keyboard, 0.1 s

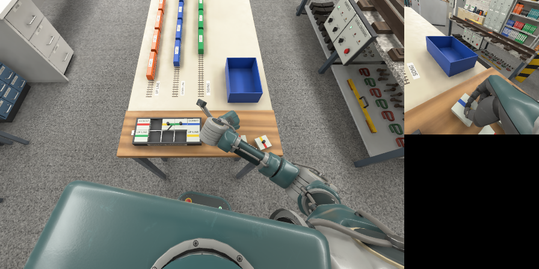R 93 636 347, -12 94 33, 86 -7 50, 3, tips 15 34 124, 16 59 125, 7 44 71, -10 40 64, -22 39 58. Base. Head 11 66. Camera 675, 0 91 41, 100 0 0

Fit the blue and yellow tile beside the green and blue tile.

> r9 x3
